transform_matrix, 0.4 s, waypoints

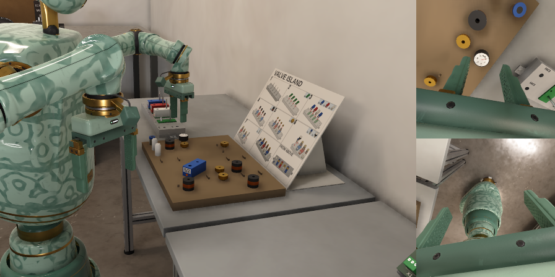R 311 -340 182, 0 0 -100, -50 -86 0, 110. L 361 321 95, -1 1 -100, -65 76 1, 46. Base. Camera 531 -1057 520, -5 94 -34, 100 6 3
right matrix: 0.864 -0.504 0.002 0.311 -0.504 -0.864 0.000 -0.340 0.002 -0.001 -1.000 0.182; gripper: 0.110
left matrix: -0.760 -0.650 -0.005 0.361 -0.650 0.760 0.011 0.321 -0.003 0.012 -1.000 0.095; gripper: 0.046
base: 0.000 0.000 0.000

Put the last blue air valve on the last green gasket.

right matrix: 0.864 -0.504 0.002 0.311 -0.504 -0.864 0.002 -0.341 0.001 -0.002 -1.000 0.182
left matrix: -0.637 -0.771 0.003 0.408 -0.771 0.637 0.001 0.183 -0.003 -0.002 -1.000 0.078
